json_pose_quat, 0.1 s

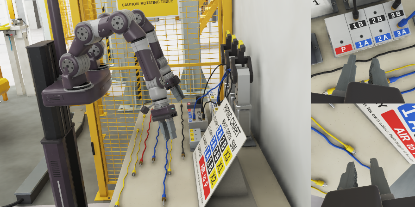R 457 -357 153, 20 -27 -94, 79 -53 32, 25. L 504 180 143, 45 -20 -87, -44 -90 -2, 25. Base. Camera 521 -1586 702, -8 95 -31, 99 6 -8
{"right": {"position": [0.457, -0.357, 0.153], "rotation": [0.169, 0.874, 0.456, 0.027], "gripper": 0.025}, "left": {"position": [0.504, 0.180, 0.143], "rotation": [0.046, 0.941, -0.224, 0.248], "gripper": 0.025}, "base": [0.000, 0.000, 0.000]}

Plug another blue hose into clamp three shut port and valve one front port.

{"right": {"position": [0.453, -0.390, 0.135], "rotation": [0.197, 0.841, 0.504, -0.025]}, "left": {"position": [0.494, 0.168, 0.136], "rotation": [0.042, 0.933, -0.290, 0.209]}}
